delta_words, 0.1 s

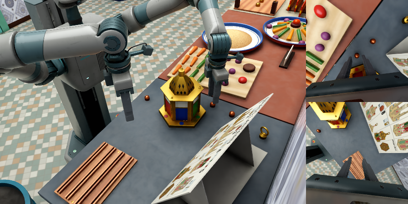R -122 554 576, 0 100 0, 23 0 -97, 42. L 200 749 836, -1 100 1, 20 1 -98, 40. Base. Camera 794, -5 67 74, 100 8 0

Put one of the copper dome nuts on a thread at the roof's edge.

R up 1 away 1 tipaway 0 L down 2 tipaway 0 B500500500
